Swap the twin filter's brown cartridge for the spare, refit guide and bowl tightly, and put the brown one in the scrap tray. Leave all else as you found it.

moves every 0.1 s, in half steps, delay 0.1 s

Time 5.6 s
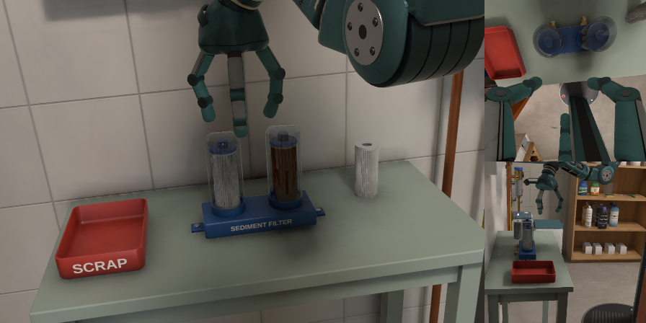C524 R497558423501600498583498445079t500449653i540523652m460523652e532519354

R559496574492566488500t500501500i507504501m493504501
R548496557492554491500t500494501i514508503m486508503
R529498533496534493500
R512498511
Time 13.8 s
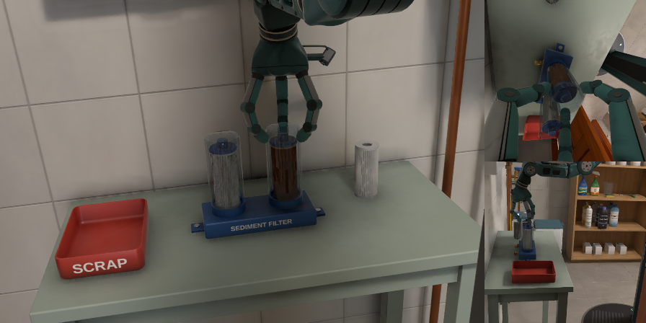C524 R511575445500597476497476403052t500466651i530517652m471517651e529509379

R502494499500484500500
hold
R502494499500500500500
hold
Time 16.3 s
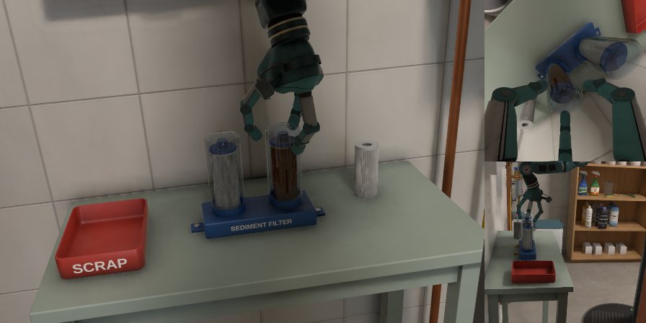C524 R511575444490597522458475587065t500459652i535520652m464521652e527500385

R498500501500610500500
R498500501498610501500
R498498501498610501500
R499500503500608500500
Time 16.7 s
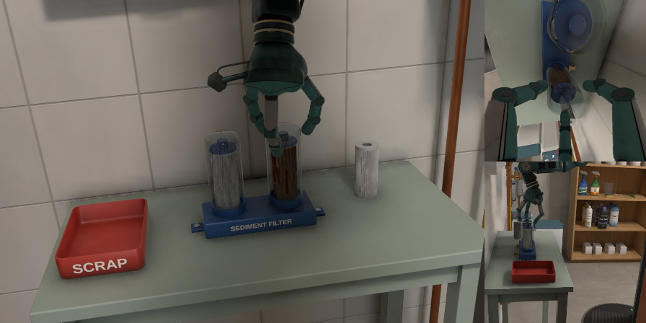C524 R511575445509597522537476590065t500459652i535520652m464521652e528499385

R499500503500608500500
R499500503500610500500
R499500503500610500500
R499500503502608499500
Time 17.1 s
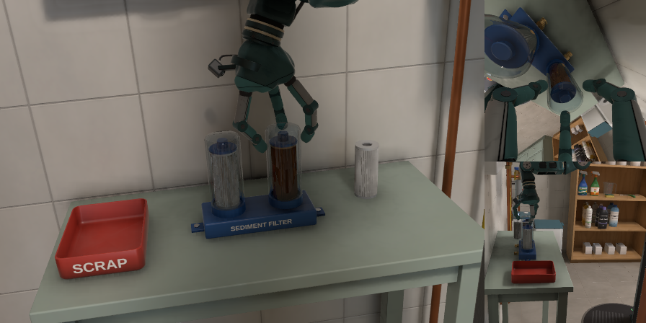C524 R511575445523597508591476534065t500459652i535520652m464521652e530503384

R501500502502608499500
R501502502501608502500
R502500503501610502500
R501500502500608500500
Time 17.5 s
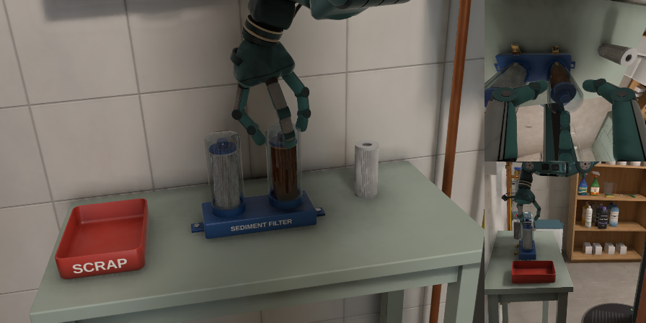C524 R511575445522597489587476456065t500459652i535520652m464521652e530507380

R501500502500596500500
R501500502500578500500
R500500500502544499500
hold
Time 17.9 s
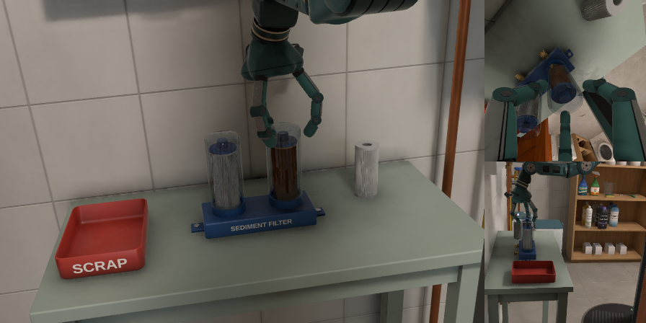C524 R512575445511597478546476414065t500459652i535520652m464521652e530509379

R499500498500502500500
hold
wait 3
R502502499
hold
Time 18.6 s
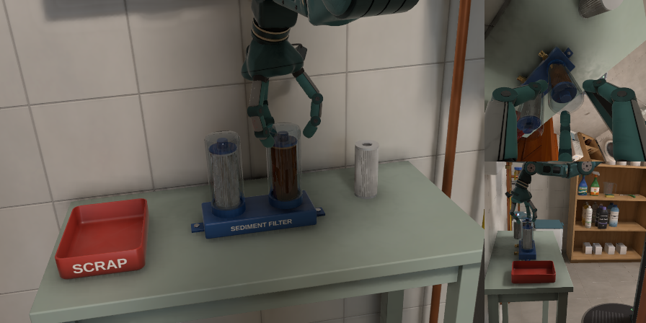C524 R511575445510597478540476411065t500459652i535520652m464521652e530509379

hold
hold
Rt500505500i496498500m505497500
Rt500510500i491495500m509495500
Rt500504499i495497499m506497499
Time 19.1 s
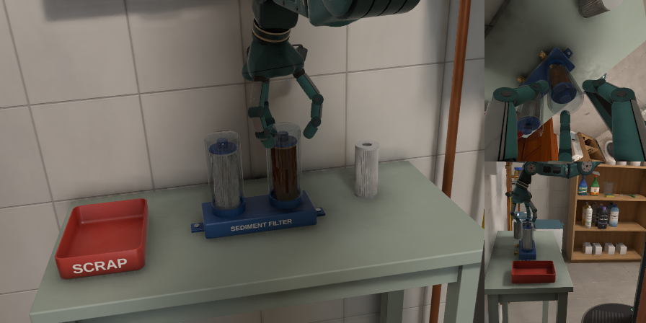C524 R512575445510597478540476411061t500462652i534520652m466520652e530509379

R500500500t500515495i481489493m519489493
Rt500529487i466480481m535480480
Rt500538481i457475470m544475469
R500498500500482500500t500536482i458476471m543475470
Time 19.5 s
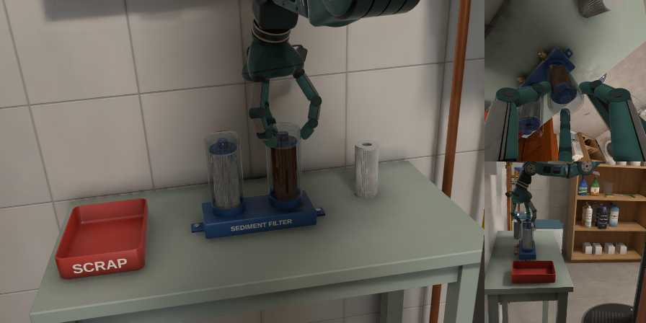C524 R512575445510597478540476411053t500465651i529517651m470518652e530509379

R499498498499452498500
R499498498499424498500
R498498497498404501500
R499498496498394501500
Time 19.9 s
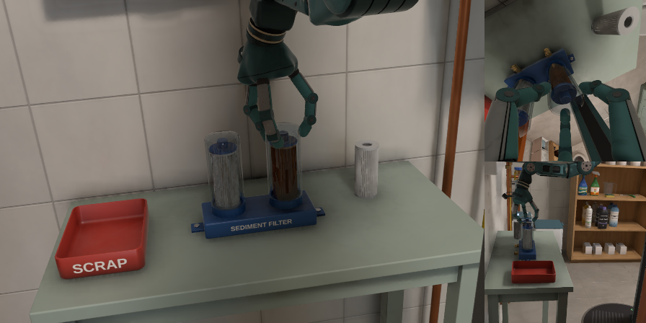C524 R511575445518597484572476435052t500466651i529517651m470517651e530509379

R499498496499390498500
R499498496499388498500
R501496494500388500500
R502496496500390500500
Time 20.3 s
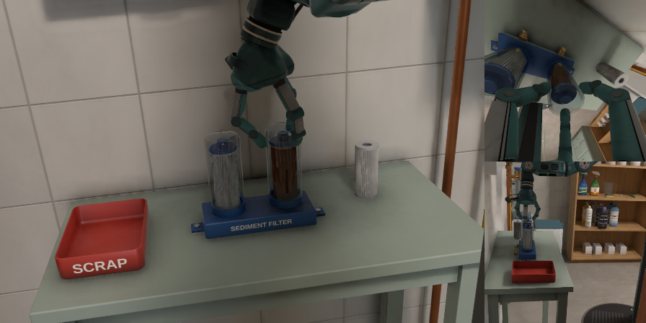C524 R511575445524597503597476510052t500466651i529517651m470517651e530506381

R502498496499390498500
R503498498499392498500
R505496497499392498500
R506498498502390499500
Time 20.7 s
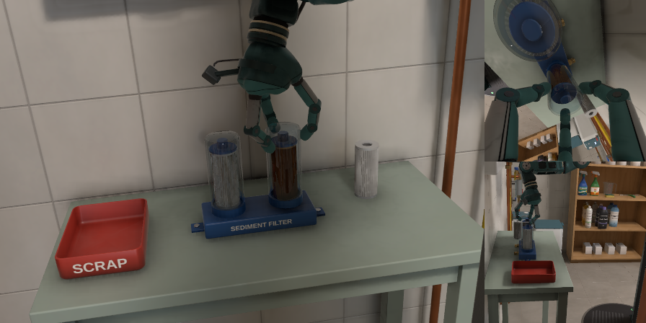C524 R511575445514597519558476578052t500466651i529517651m470517651e530502384

R504498499502390499500
R504496499502390499500
R506498501500392500500
R504498502500390500500
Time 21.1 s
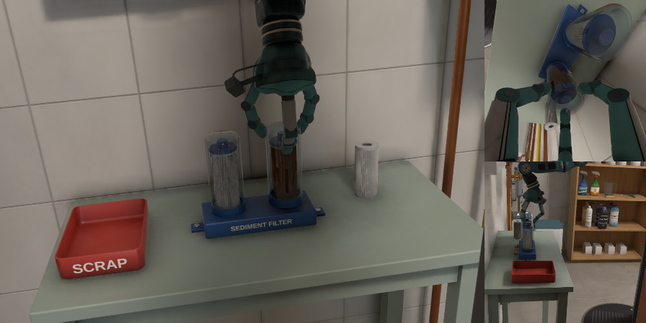C524 R512575444495597524482476595052t500466651i529517651m470517651e528499386

R504496502502390499500
R504496502502392499500
R503498505503392501500
R503498505501390502500
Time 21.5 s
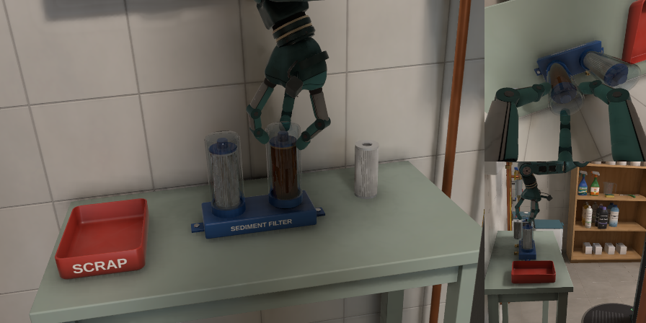C524 R512575445480597512418476551052t500466651i529517651m470517651e527500385

R501496504501390502500
R501498504500390500500
R499498506501390502500
R498498504501392502500
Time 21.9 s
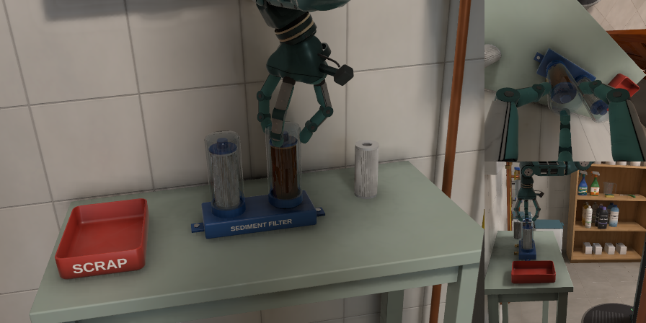C524 R512575445477597492407476473052t500466651i529517651m470517651e527503382

R498496504501392502500
R497498502501390502500
R497498502501390502500
R498496501498398501500
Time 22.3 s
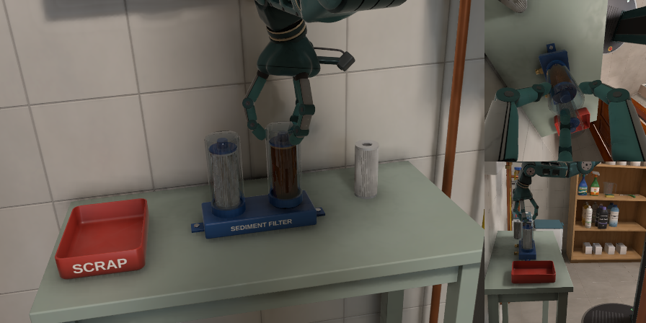C524 R512575445490597478457476413052t500466651i529517651m470517651e528508379

R497498499498412501500
R498498501500438500500
R500498500500472500500
Rt500534484m542474471
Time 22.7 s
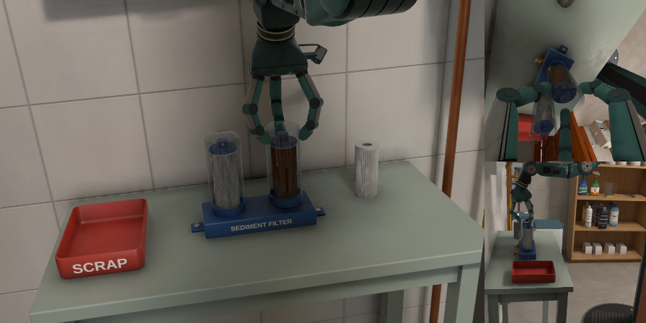C524 R512575445503597476510476403052t500466651i529517651m470517651e529509378

R500498500498500501500
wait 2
Rt500518494i476487489m524485489
R500500500t500501500i499500500m501500500
R500502500t500499500i501500500m499500500
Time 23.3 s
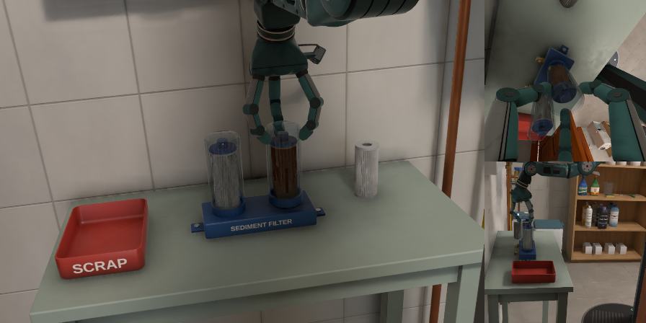C524 R512575445503597476511476403052t500466651i529517651m470518651e530509378

R500502500500506500500t500499500i501500500m499501500
R502504499498532501500t500498500i501500500m499500500
R503504498497562499500t500498500i501501500m499501500
R503502498499588498500t500498500
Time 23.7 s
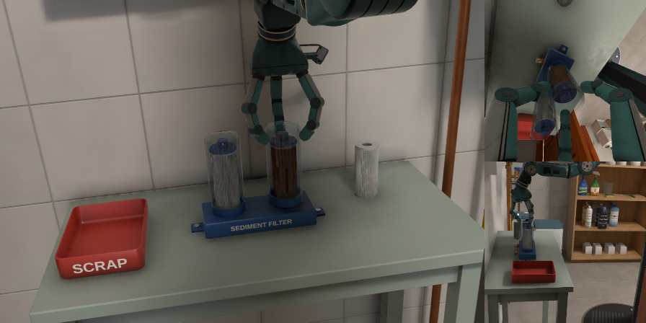C524 R512575445500597476501476403057t500463651i532518652m467519652e529509379

R503500498500604500500
R503498498500610500500
R502500496500610500500i502501500m499501500
R501500497500608500500t500499500
